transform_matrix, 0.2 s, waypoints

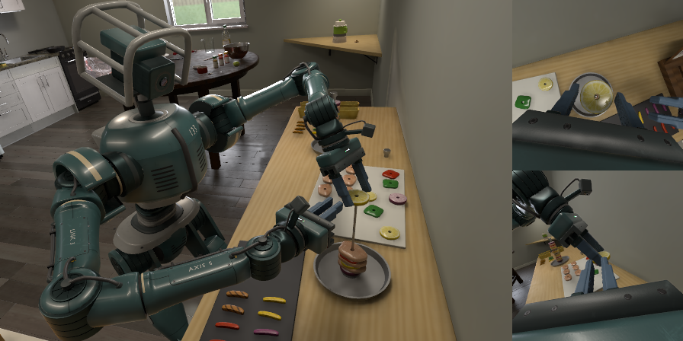R 528 61 283, 16 99 -3, 99 -16 -1, 14. L 545 155 262, 49 -9 -87, -18 -98 0, 66. Base. Camera 764 -464 704, -56 67 -50, 80 60 -9
right matrix: 0.012 0.987 0.163 0.528 0.024 -0.163 0.986 0.061 1.000 -0.008 -0.025 0.283; gripper: 0.014
left matrix: 0.852 -0.177 0.493 0.545 -0.154 -0.984 -0.086 0.155 0.500 -0.003 -0.866 0.262; gripper: 0.066
base: 0.000 0.000 0.000

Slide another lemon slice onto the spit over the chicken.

right matrix: 0.013 0.987 0.163 0.528 0.024 -0.163 0.986 0.061 1.000 -0.009 -0.025 0.283
left matrix: 0.852 -0.177 0.492 0.545 -0.155 -0.984 -0.086 0.155 0.499 -0.003 -0.866 0.262; gripper: 0.067
